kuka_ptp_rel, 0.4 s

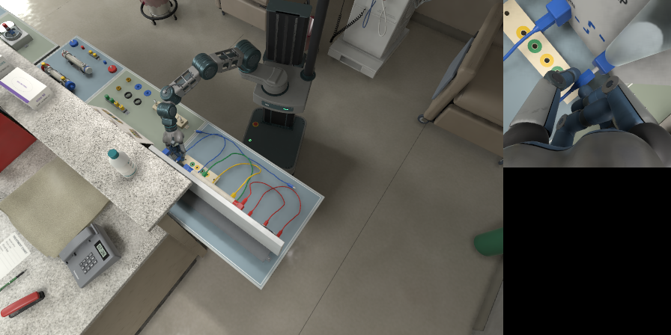R joints 98 -63 64 49 -34 43 96, 604 -385 871, 46 17 -87, -15 -95 -27, 3, tips 0 -27 165, -17 0 124, 0 -5 143, 23 0 95. Torso joints 583. Base. Camera 1149 227 2247, -39 -14 -91, -29 96 -3

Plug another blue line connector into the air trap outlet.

PTP_REL {A1 -1.50, A2 1.69, A3 0.38, A4 -0.81, A5 -0.34, A6 0.41, A7 0.25}
GRIP(0.0)
